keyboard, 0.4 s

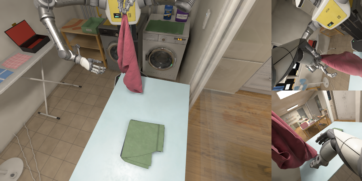R -279 654 744, 78 50 39, 45 0 -89, 81, tips 11 2 134, 25 99 136, 6 99 135, -11 100 131. L -73 306 782, -39 90 -17, 56 9 -83, 0, tips 18 -49 134, 27 -57 137, 5 -48 132, -11 -51 131. Base. Camera 986, -3 80 61, 100 4 0

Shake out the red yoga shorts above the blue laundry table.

R> x1 L> f33
